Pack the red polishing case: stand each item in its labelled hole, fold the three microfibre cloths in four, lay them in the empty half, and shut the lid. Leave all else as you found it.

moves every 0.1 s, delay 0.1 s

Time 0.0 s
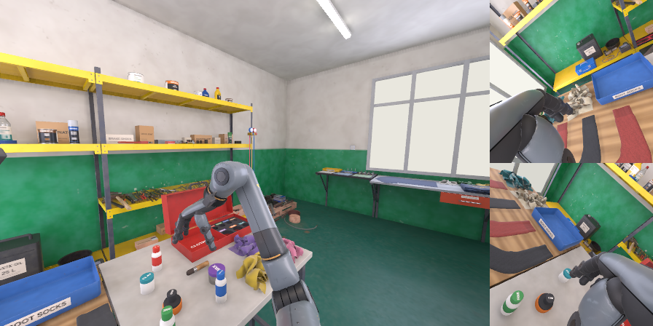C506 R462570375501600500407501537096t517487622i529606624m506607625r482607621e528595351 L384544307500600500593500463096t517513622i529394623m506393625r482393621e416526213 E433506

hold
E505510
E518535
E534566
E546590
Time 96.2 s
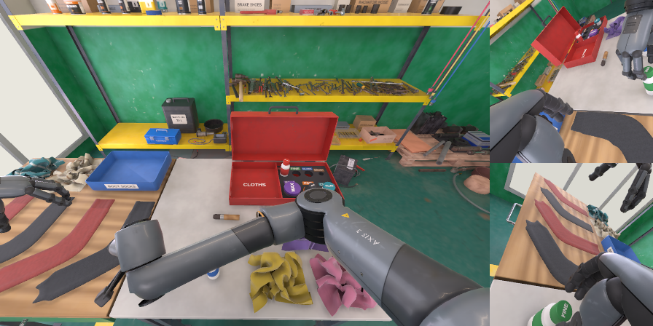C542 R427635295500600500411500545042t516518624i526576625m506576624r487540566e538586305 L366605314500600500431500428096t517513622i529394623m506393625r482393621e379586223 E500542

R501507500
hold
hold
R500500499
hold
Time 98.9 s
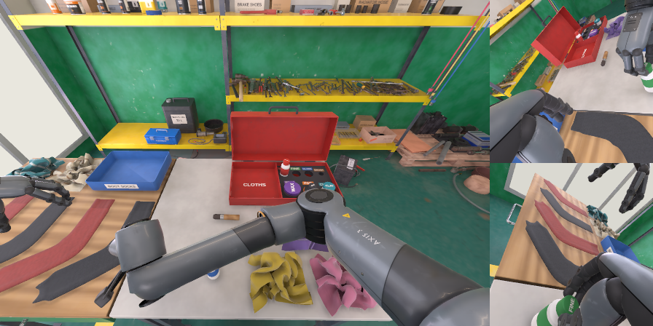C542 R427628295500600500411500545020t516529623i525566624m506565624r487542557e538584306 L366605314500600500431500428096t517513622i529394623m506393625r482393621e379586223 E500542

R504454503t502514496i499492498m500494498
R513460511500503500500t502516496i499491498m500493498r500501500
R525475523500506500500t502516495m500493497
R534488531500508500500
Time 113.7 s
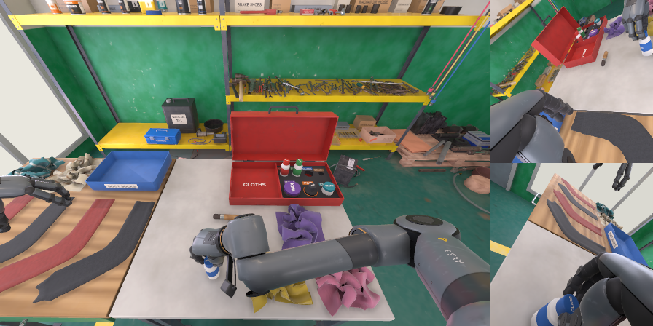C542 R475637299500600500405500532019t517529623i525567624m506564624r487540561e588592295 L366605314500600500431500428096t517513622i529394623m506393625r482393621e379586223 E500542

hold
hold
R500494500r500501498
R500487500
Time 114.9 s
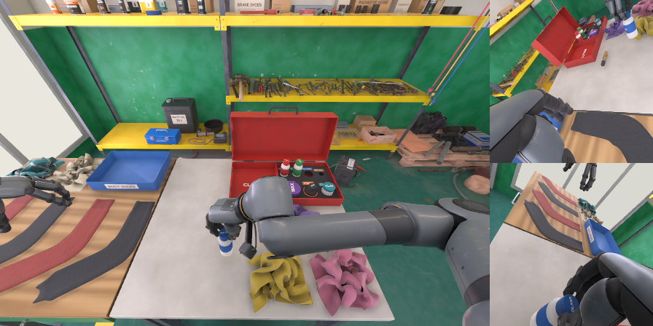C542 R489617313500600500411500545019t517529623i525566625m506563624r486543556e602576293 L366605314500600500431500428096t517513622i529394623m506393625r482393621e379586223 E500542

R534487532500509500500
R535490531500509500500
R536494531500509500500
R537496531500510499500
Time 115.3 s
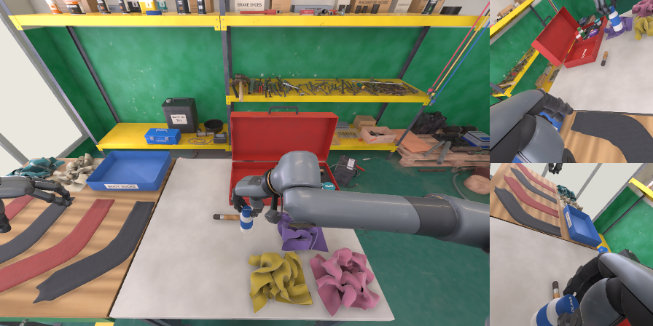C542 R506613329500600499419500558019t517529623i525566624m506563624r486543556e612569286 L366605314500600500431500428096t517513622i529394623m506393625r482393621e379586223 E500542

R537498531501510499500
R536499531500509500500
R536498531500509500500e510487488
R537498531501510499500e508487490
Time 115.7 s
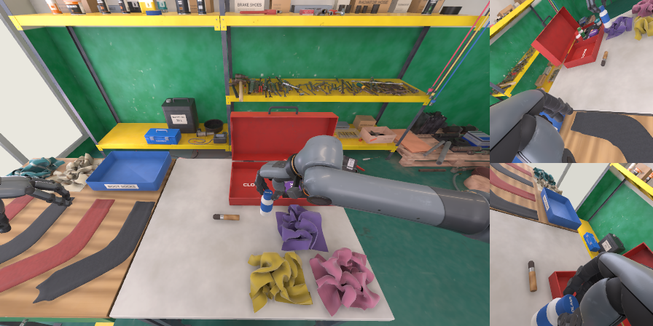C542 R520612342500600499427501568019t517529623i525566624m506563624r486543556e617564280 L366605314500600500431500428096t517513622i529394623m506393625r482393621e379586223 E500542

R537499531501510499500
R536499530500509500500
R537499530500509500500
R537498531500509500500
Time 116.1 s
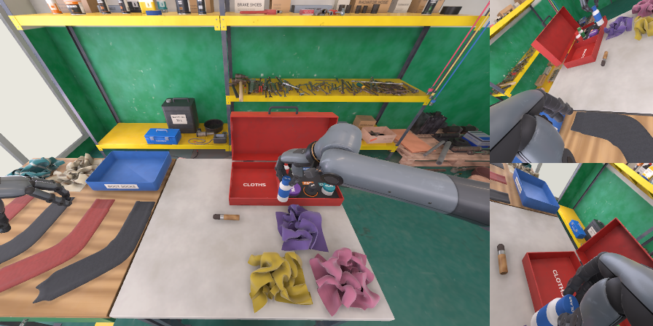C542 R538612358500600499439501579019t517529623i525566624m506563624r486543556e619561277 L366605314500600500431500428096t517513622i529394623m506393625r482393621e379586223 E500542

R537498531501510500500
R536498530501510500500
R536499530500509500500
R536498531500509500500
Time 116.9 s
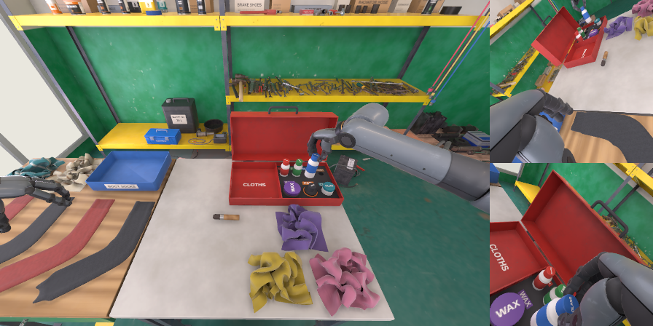C542 R566612389500600499464501593019t517529623i525566624m506563624r486543556e614562285 L366605314500600500431500428096t517513622i529394623m506393625r482393621e379586223 E500542

R512511540501506500500
R510520535501505499500
R506528521501504499500
R502531508
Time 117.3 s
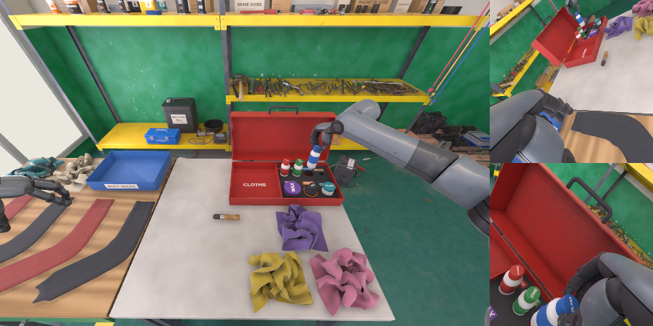C542 R570618403500600499471501596019t517529623i525566624m506563624r486543556e604567295 L366605314500600500431500428096t517513622i529394623m506393625r482393621e379586222 E500542

R500526501
R500515500
R500507499
hold
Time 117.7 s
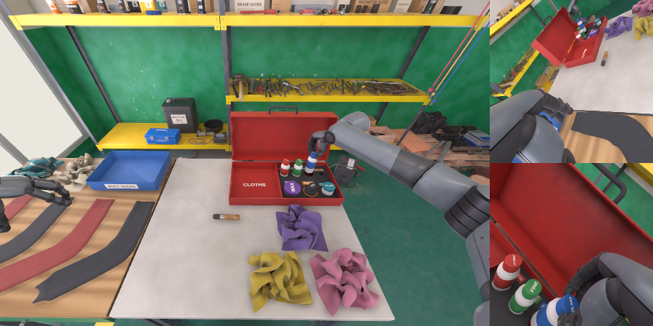C542 R570628404500600500472500596019t517529623i525566624m506563624r486543556e603571295 L366605314500600500431500428096t517513622i529394623m506393625r482393621e379586223 E500542

hold
R500500499
R501502499
R501504498501500500500
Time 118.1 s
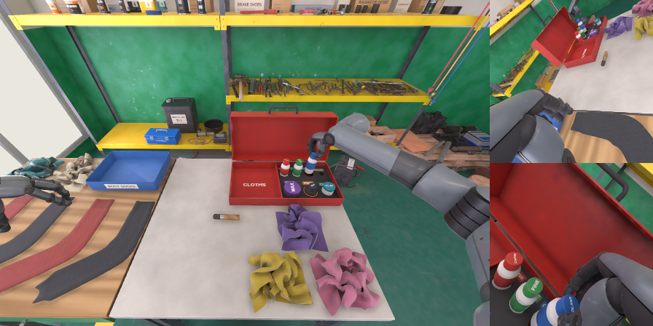C542 R570628404500600500471500596019t517529623i525566624m506563624r486543556e603571295 L366605314500600500431500428096t517513622i529394623m506393625r482393621e379586223 E500542

R502505498502500500500
R502503498
R501502499
hold
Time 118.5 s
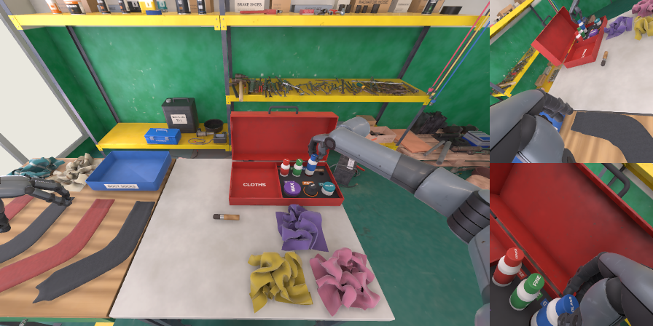C542 R571630403500600502472498596019t517529623i525566624m506563624r486543556e604572294 L366605314500600500431500428096t517513622i529394623m506393625r482393621e379586223 E500542

hold
hold
R499500499
R499501499
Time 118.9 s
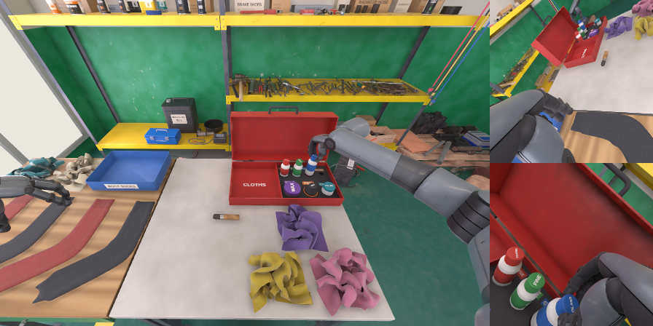C542 R571630403500600502471499596019t517529623i525566624m506563624r486543556e604572293 L366605314500600500431500428096t517513622i529394623m506393625r482393621e379586223 E500542

R500503500
R500505500
R500504500
R500502500
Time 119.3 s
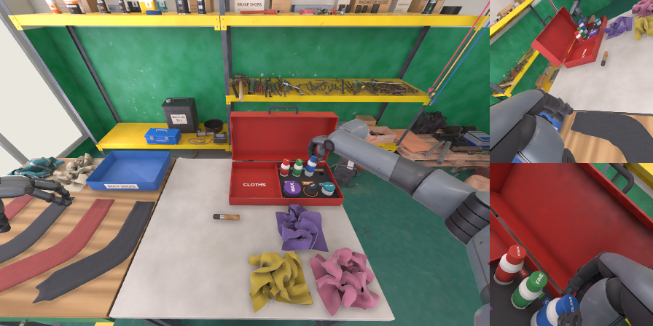C542 R571632403500600502471499596019t517529623i525566624m506563624r486543556e604573294 L366605314500600500431500428096t517513622i529394623m506393625r482393621e379586222 E500542

R500501499
hold
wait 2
R500500500
R500502500
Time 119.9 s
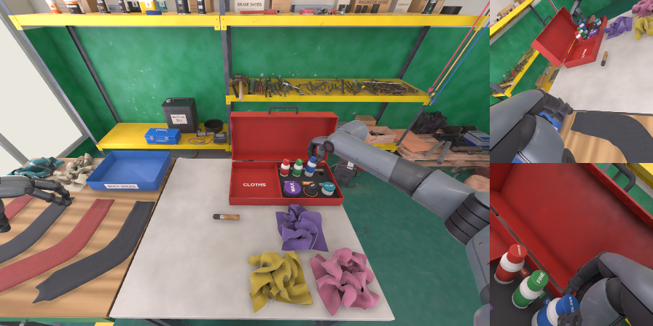C542 R571632403500600502472498596019t517529623i525566624m506563624r486543556e604573293 L366605314500600500431500428096t517513622i529394623m506393625r482393621e379586223 E500542

R500505500
R500507500
R500507500
R500507499
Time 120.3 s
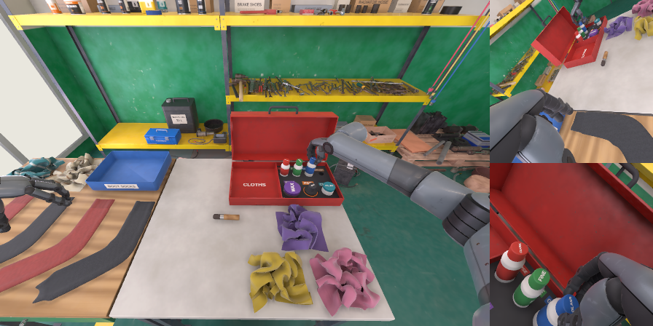C542 R571635403500600502472499596019t517529623i525566624m506563624r486543556e603574294 L366605314500600500431500428096t517513622i529394623m506393625r482393621e379586223 E500542

R500505499
R500503500
hold
hold
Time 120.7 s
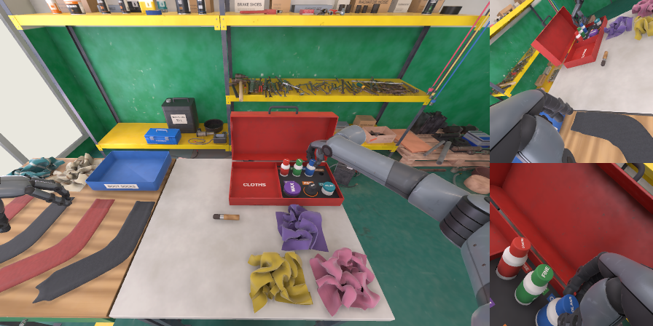C542 R571637403500600502471498596019t517529623i525566624m506563624r486543556e602575294 L366605314500600500431500428096t517513622i529394623m506393625r482393621e379586223 E500542

R500500500t501512497i499492498m500494498
Rt500504499i500497499m500498499
Rt500499500i500501500m500501500
Rt500499500i500502500
Rt500499500i500502500m500502500
Rt500498500i500502500m500502500
Rt500494500i501505500m500506500r500499502
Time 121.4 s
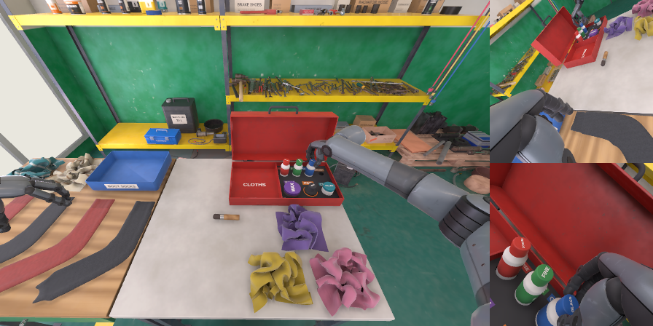C542 R571637403500600502471498596024t516527623i526569625m506566624r486543556e602575294 L366605314500600500431500428096t517513622i529394623m506393625r482393621e379586223 E500542

Rt500491500i501508500m500510500r500499505
Rr500497506
Ri500503500m500505501r500498506
Rr500499505
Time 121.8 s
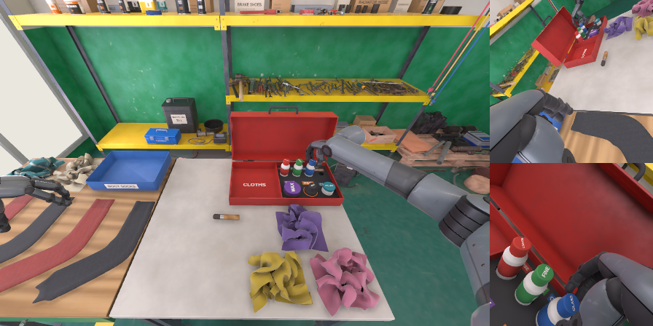C542 R571637403500600502471499596040t516519623i526577625m506575624r487540562e602575294 L366605314500600500431500428096t517513622i529394623m506393625r482393621e379586223 E500542

Rr500500504
hold
hold
R500495500
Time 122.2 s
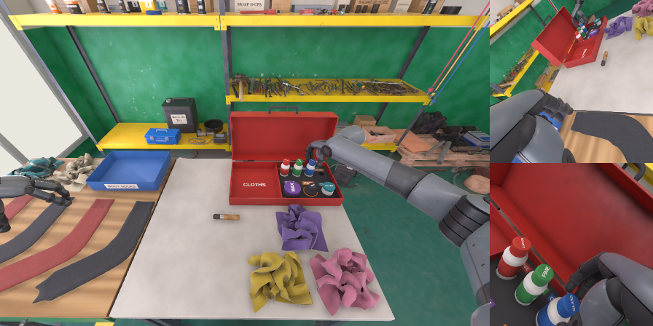C542 R571637403500600502471499596042t516518623i526576625m506576625r487540566e602575294 L366605314500600500431500428096t517513622i529394623m506393625r482393621e379586223 E500542

R500488500
R500476499e505487501
R497467498499500500500e506483500
R489464493499501499500e507484498
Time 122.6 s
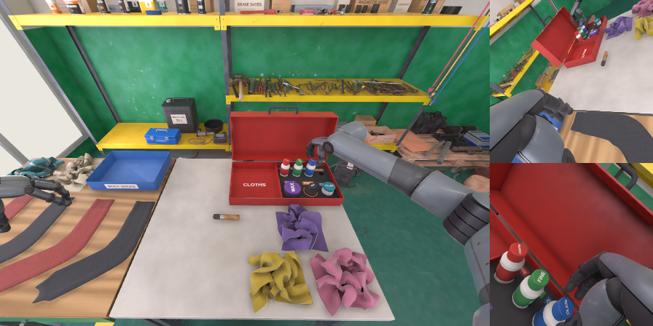C542 R571630403500600502472499596042t516518623i526576625m506576625r487540566e604571294 L366605314500600500431500428096t517513622i529394623m506393625r482393621e379586222 E500542

R478468487499502498500
R467481482500503497500
R460494478500504495500
R456501475500504495500
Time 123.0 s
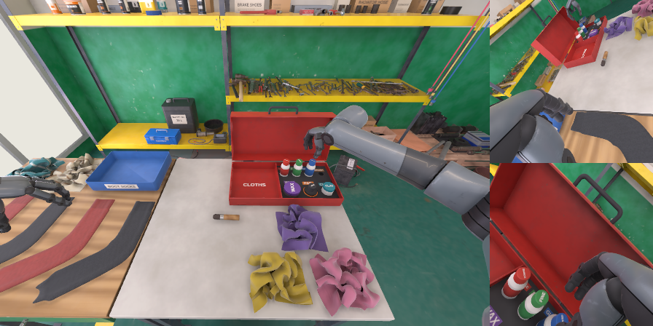C542 R560619396504600501475500597042t516518623i526576625m506576625r487540566e607568292 L366605314500600500431500428096t517513622i529394623m506393625r482393621e379586223 E500542

R456501475500504495500
R456502475500504495500
R456501476500504495500e488505510
R456501476500504495500e484505513
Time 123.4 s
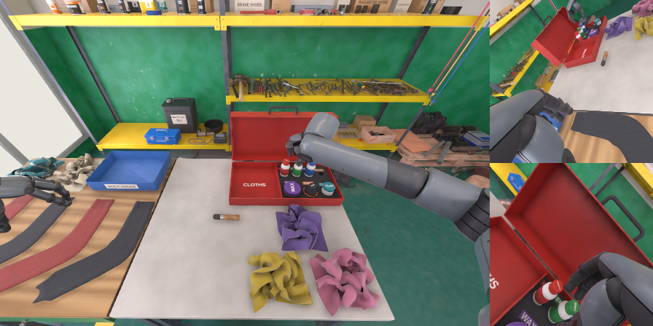C542 R541619385512599502482501598042t516518623i526576625m506576625r487540566e603571295 L366605314500600500431500428096t517513622i529394623m506393625r482393621e379586223 E500542

R456501475500504495500e480507515
R456502475500504495500e477507516
R456501476500504495500e474506517
R456501476500504495500e470506517
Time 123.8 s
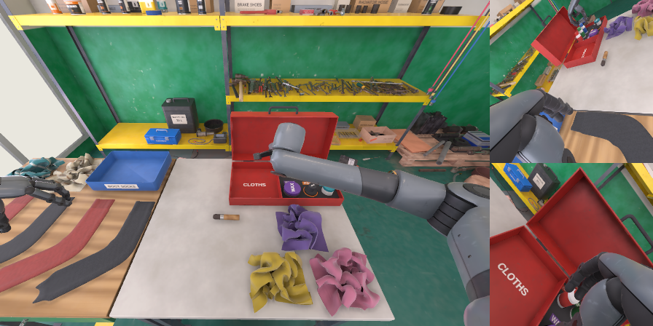C542 R520619372521598502489501599042t516518623i526576625m506576625r487540566e593573302 L366605314500600500431500428096t517513622i529394623m506393625r482393621e379586223 E500542

R456501475500504495500e466506517
R456502475501504495500e463506516
R456503476501504495500e460505515
R457508477500503495500
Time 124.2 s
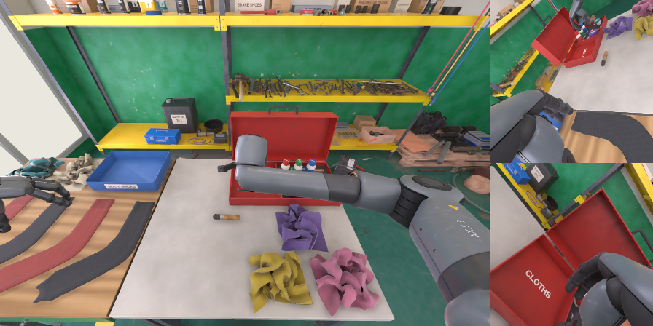C542 R501620360528596502496499600042t516518623i526576625m506576625r487540566e576576308 L366605314500600500431500428096t517513622i529394623m506393625r482393621e379586223 E500542

R458515478499503494500
R460521480500502494500
R462526482500502495500
R466531484500502496500
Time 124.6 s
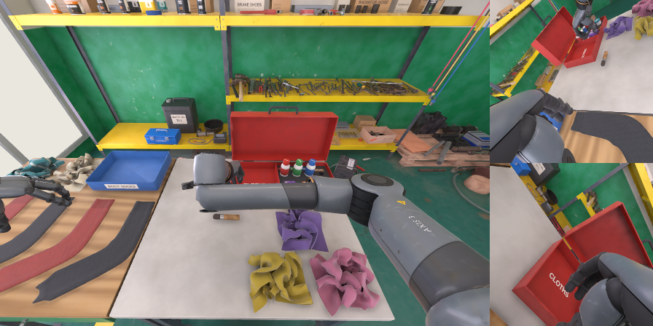C542 R486627352536593501499500600042t516518623i526576625m506576625r487540566e557581310 L366605314500600500431500428096t517513622i529394623m506393625r482393621e380586223 E500542

R471535486500501496500e464510495
R482537491
R492535497
R499526499500500500500
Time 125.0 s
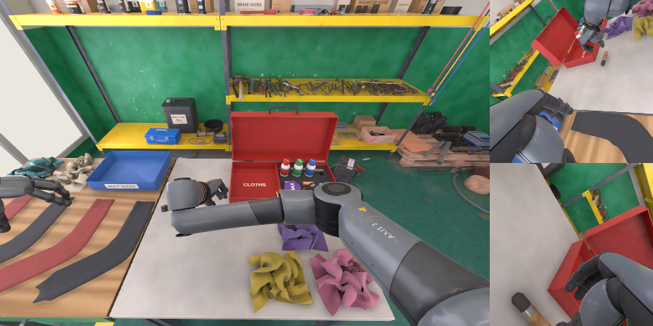C542 R476642347541591500501500600042t516518623i526576625m506576625r487540566e546586307 L366605314500600500431500428096t517513622i529394623m506393625r482393621e380586223 E500542

R501516500
R501507500
hold
R500500500
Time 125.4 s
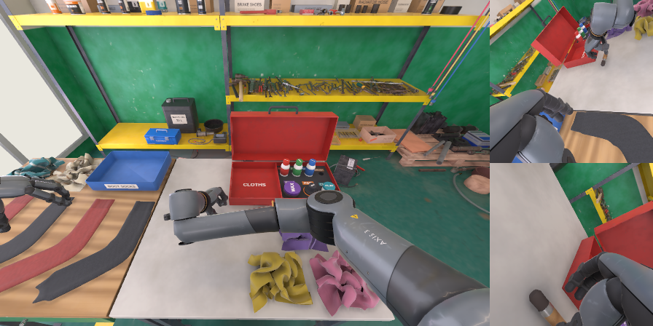C542 R475648346541591500501500600042t516518623i526576625m506576625r487540566e544588306 L366605314500600500431500428096t517513622i529394623m506393625r482393621e379586223 E500542

hold
Rt500503500i500497500m500497500
R500501500t501503500i500499500m500498499
R500503500t501509499i500496500m500495499r500500498
R500506499t500501500i500499500m500499500r500501500
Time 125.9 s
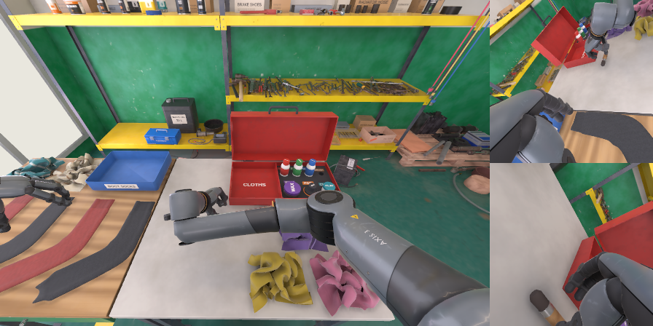C542 R475649347541591500501500600037t517520623i526575625m506574624r487540566e544588306 L366605314500600500431500428096t517513622i529394623m506393625r482393621e379586223 E500542

R500509499t500506499i500496499m500496499r500500499
R500512499500499500500t500497500i500499500m500501500r500500501
R500514499i500501500
R500513499t500496501m500502501
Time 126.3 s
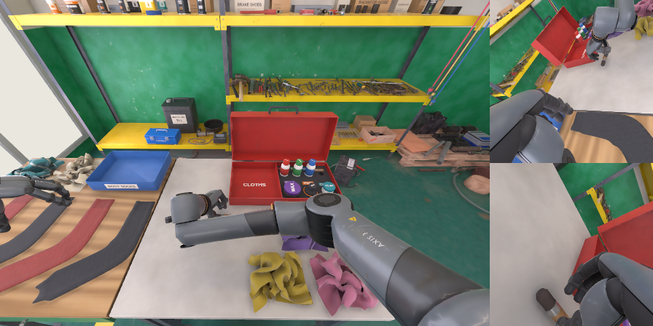C542 R475653346541591500500500600032t517523623i526572624m506572624r487540566e544590304 L366605314500600500431500428096t517513622i529394623m506393625r482393621e379586223 E500542

R500510500
R501507500
R501504500e500498501
R500502499
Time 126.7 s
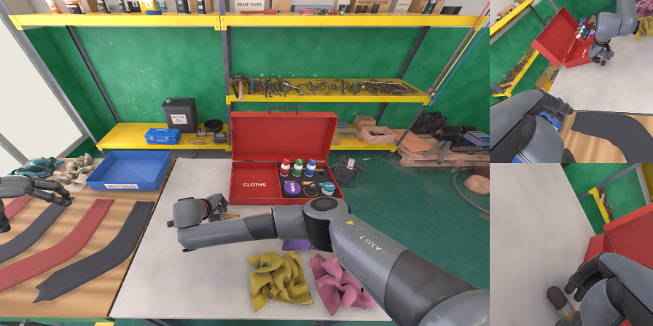C542 R475657346541591500500500600036t517521624i526573624m506573625r487540566e543591304 L366605314500600500431500428096t517513622i529394623m506393625r482393621e379586223 E500542

hold
R500500500
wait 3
R500501500
hold
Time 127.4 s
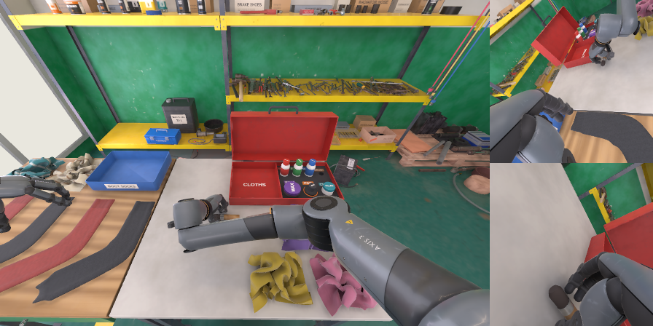C542 R475658346541591500500500600036t517521624i526573624m506573625r487540566e543590304 L366605314500600500431500428096t517513622i529394623m506393625r482393621e379586223 E500542

R500501499
hold
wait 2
Rt500507500i500495500m500494500
Rt500512500i499490500m500489500
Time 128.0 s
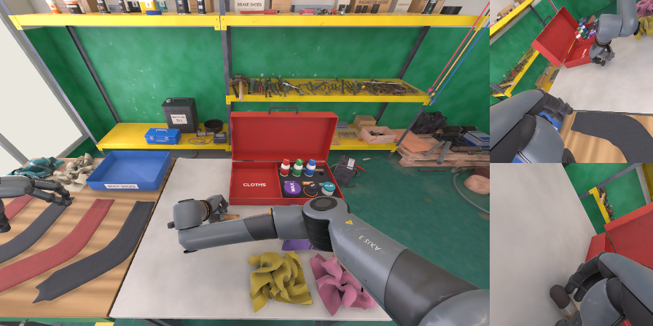C542 R475658346541591500500500600036t517521624i526573624m506573625r487540566e543591304 L366605314500600500431500428096t517513622i529394623m506393625r482393621e379586223 E500542

Rt500513500i499489500m500488500
Rt500505500i499489500m500494500
Ri500500501m500499500
Rt501507497i500499499m500497498
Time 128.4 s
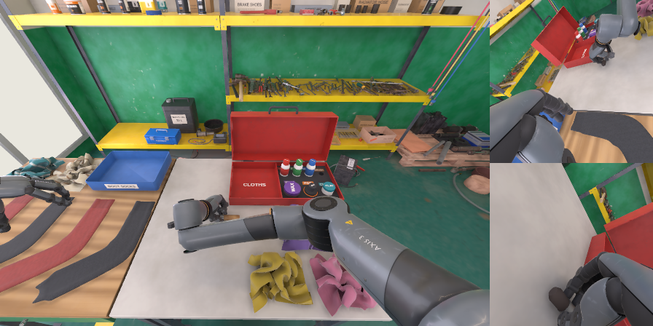C542 R475658346541591500500500600017t516529624i525563625m506563625r487540566e543591304 L366605314500600500431500428096t517513622i529394623m506393625r482393621e379586223 E500542

Rt502514496i500497498m500495498r500500497
Rt502516495i499493497m500493497
Ri499492497r500500497
Ri499491497m500493497r500500497
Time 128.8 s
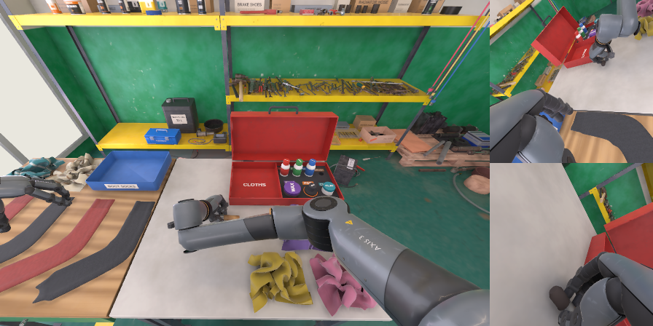C542 R475658346541591500500500600014t517533623i525564624m506562624r487540563e543591304 L366605314500600500431500428096t517513622i529394623m506393625r482393621e379586223 E500542

Rr500500497
Rr500500497
hold
Rr500501497
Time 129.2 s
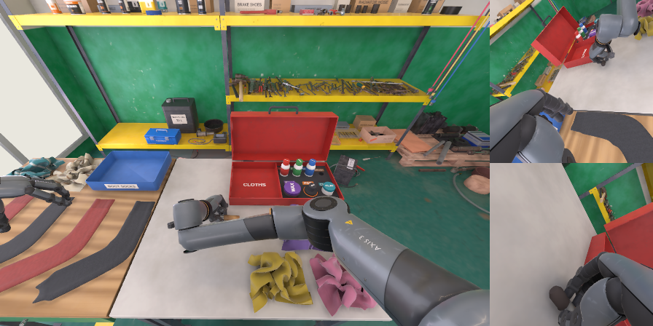C542 R475658346541591500500500600014t517532623i525564624m506561624r487541559e543591304 L366605314500600500431500428096t517513622i529394623m506393625r482393621e379586223 E500542

hold
R500497500 L502500501
R500493500r500501499 L506500503
R501485500 L513500506500499500500
R501475500 L520500509
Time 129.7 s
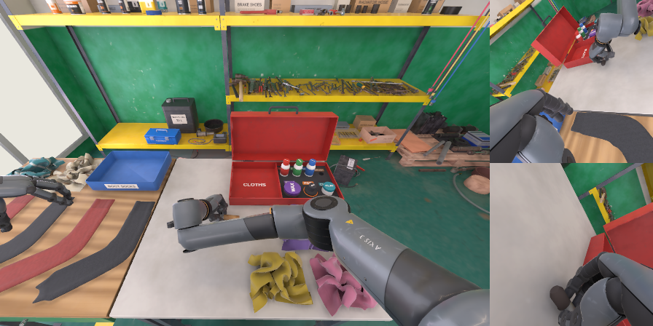C542 R475656346541591500500500600013t517532623i525564624m506561624r487542557e544590305 L368605315500600500431500428096t517513622i529394623m506393625r482393621e380586223 E500542

R502465500 L527500511501500499500
R503460501500500501500 L533500512502501497500
R511461503500502504500e519486508 L536501512503501496500
R524467505502504507500 L536501511503501496500
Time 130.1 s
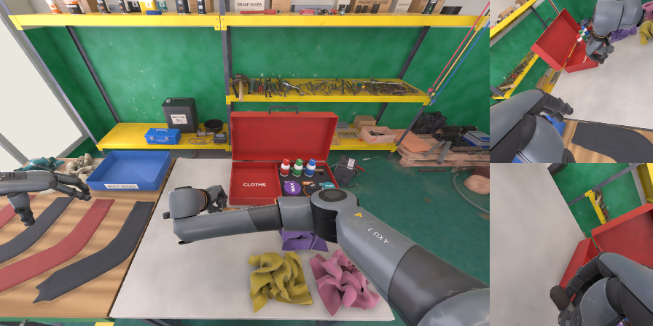C542 R476641346539592500500500600013t517532623i525564624m506561624r487542557e549585308 L380605320502600502431503428096t517513622i529394623m506393625r482393621e380588224 E500542

R535476506503505510500 L537501510504501496500
R541484507503506512500 L538501510505501496500
R543487508504506513500 L537501510505501495500
R542488508504506513500e551499487 L535501510504501495500
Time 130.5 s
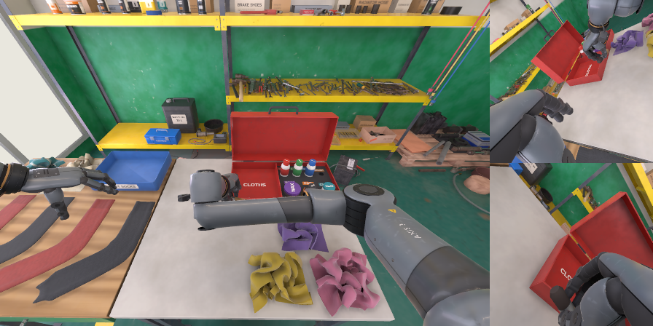C542 R491631350523597502508496600013t517532623i525564624m506561624r487542557e571585306 L397606326508599508430511430096t517513622i529394623m506393625r482393621e382593225 E500542

R541488508503506513500e549497484 L535502509504502495500e503506504
R541488507503506513500e547498479 L536502509504502495500
R541488507504506513500e545497475 L536501510504501495500
R542488507504506513500e541495473 L536501510505501495500
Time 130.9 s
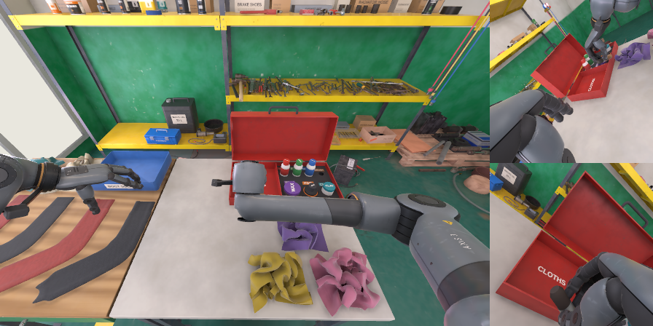C542 R511625354500600506520494598013t517532623i525564624m506561624r487542557e593583298 L415606332516598514430522432096t517513622i529394623m506393625r482393621e384596228 E500542

R542489508504507513500e540493470 L536502509505501495500
R542489508504506513500 L536501510504502496500
R542488507503506513500 L535501510504502496500
R541488507503506513500 L535502510505501495500
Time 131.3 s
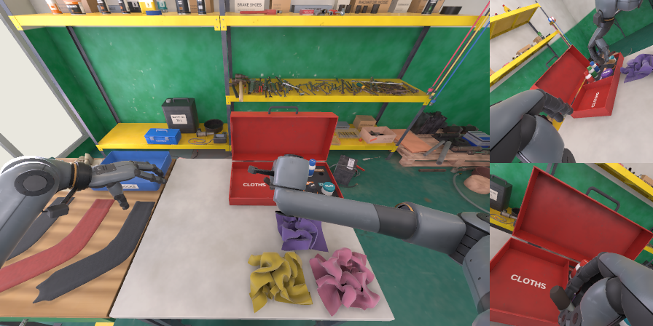C542 R526620358483598512529494595013t517532623i525564624m506561624r487542557e610580284 L429607336522596519429529435096t517513622i529394623m506393625r482393621e386599232 E500542

R541489507504506513500 L536503510504501495500
R541489507504506513500e525479466 L536503510503501497500
R541489507504506513500 L535505511502500498500
R541489508504506513500 L535507512
